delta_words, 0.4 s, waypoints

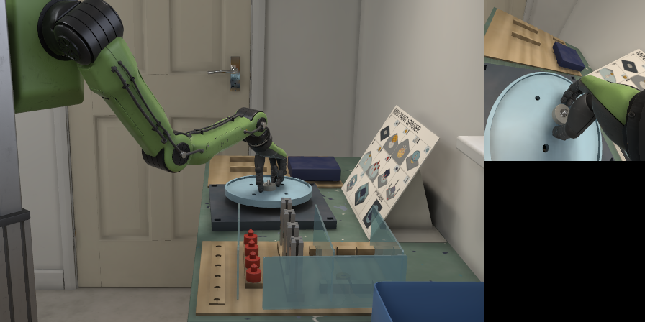R 80 550 1763, 2 100 0, 60 -1 80, 53, tips 15 11 124, 24 80 126, 7 80 125, -10 40 66. Base. Camera 627, 0 27 96, 100 -1 0

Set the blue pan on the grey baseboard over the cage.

R up 15 tipaway 0 close 28t502523496i499488498m499489497r500500498 B500500500
